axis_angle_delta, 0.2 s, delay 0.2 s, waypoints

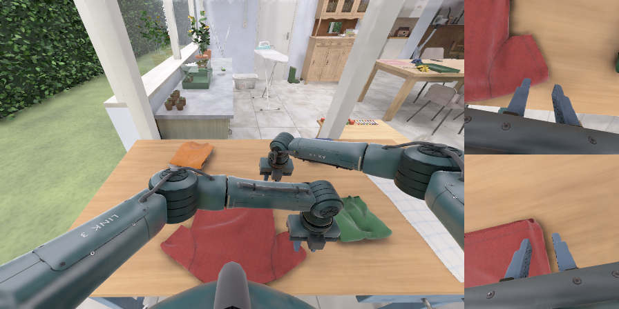R 575 -154 873, 18 0 -98, -5 -100 0, 33. L 326 -205 877, -4 -7 -100, -6 -100 8, 35. Base. Head 0 39. Camera 115 0 1383, 78 0 -63, 0 -100 0

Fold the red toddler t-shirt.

right position: 0.1 0.7 -3.0; rotation: 0.11 -0.86 -0.49 0.1
left position: -0.1 -1.4 -3.0; rotation: -0.69 -0.69 -0.22 0.3
base: 0.0 0.0 0.0
head: 0.0 0.1
